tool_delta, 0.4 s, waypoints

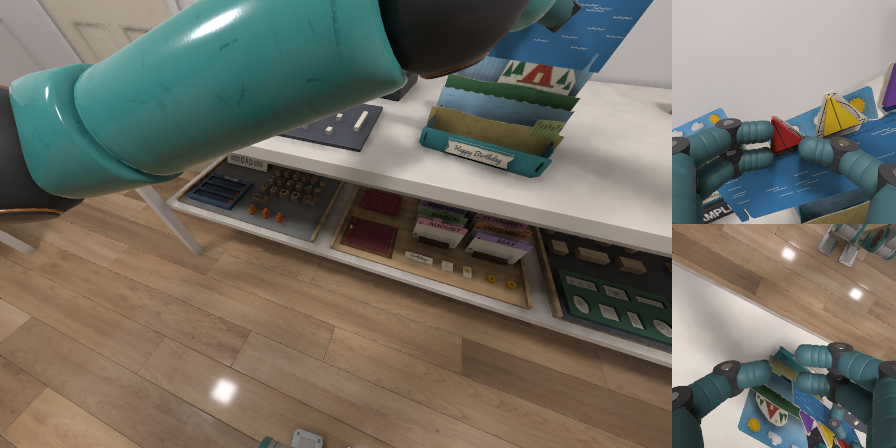R 307 -55 167, 0 100 0, -98 0 -18, 17, tips 0 -18 129, 12 16 131, -12 16 131. L 187 8 342, 58 0 82, 73 45 -52, 18, tips 0 19 129, 12 -15 131, -12 -15 131. Base. Head 18 50. Camera 219, 0 77 64, 100 0 0

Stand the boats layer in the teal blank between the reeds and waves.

R500500500t500501501i500500500m500500500 L500500500500500500485t500496498i500504498m500502499 B497475511
